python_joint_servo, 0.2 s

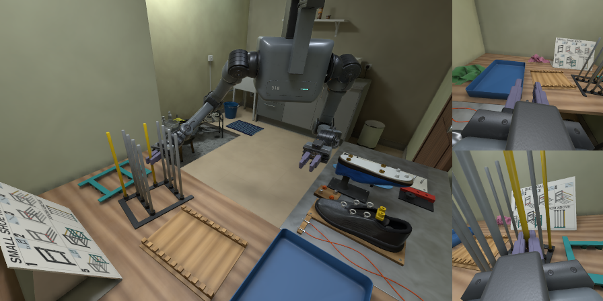R joints -44 20 34 104 2 19 37, 341 -610 149, 96 -28 2, -28 -96 0, 10. L joints -19 3 -16 128 -24 -26 0, 447 6 231, 78 -61 -14, -62 -78 -9, 26. Torso joints 483. Base. Camera 1069 -276 644, -86 -1 -51, -3 100 3
right.servo_j([-0.764, 0.356, 0.589, 1.808, 0.039, 0.330, 0.645])
right.gripper.move(0.010)
left.servo_j([-0.330, 0.051, -0.276, 2.228, -0.416, -0.457, 0.003])
left.gripper.move(0.026)
torso.move(0.483)
base.move(0.000, 0.000, 0.000)

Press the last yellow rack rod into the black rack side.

right.servo_j([-0.764, 0.347, 0.575, 1.793, 0.038, 0.337, 0.636])
right.gripper.move(0.000)
left.servo_j([-0.333, 0.054, -0.273, 2.232, -0.418, -0.458, 0.007])
